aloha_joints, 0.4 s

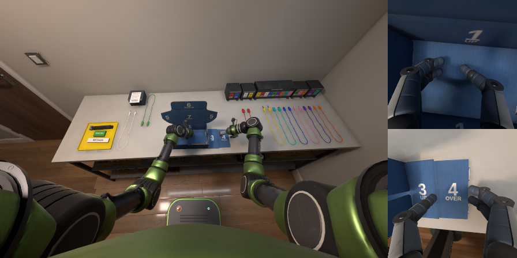R joints 15 13 77 52 -93 68, 577 -228 848, 25 19 -95, 8 -98 -17, 59, tips 0 -39 145, 12 37 146, -12 38 147. L joints -15 9 78 33 -59 87, 598 55 822, 42 8 -91, 4 -100 -8, 30, tips 0 23 145, 12 -23 147, -12 -25 145. Torso joints 704. Base. Head 0 58. Camera 98 -1 1696, 53 0 -85, 0 -100 0
[-0.263, 0.164, 1.359, 0.578, -1.030, 1.521, 0.24, 0.000, 0.023, 0.145, 0.012, -0.023, 0.147, -0.012, -0.025, 0.145, 0.256, 0.224, 1.337, 0.903, -1.621, 1.179, 0.47, 0.000, -0.039, 0.145, 0.012, 0.037, 0.146, -0.012, 0.038, 0.147, 0.704, 0.000, 0.000, 0.000, 0.000, 1.012]

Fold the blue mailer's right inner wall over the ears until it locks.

[-0.258, 0.170, 1.317, 0.596, -1.010, 1.497, 0.24, 0.000, 0.026, 0.146, 0.012, -0.023, 0.147, -0.012, -0.021, 0.148, 0.232, 0.227, 1.268, 0.897, -1.560, 1.143, 0.48, 0.000, -0.039, 0.145, 0.012, 0.038, 0.146, -0.012, 0.038, 0.147, 0.703, 0.000, 0.000, 0.000, 0.003, 1.011]
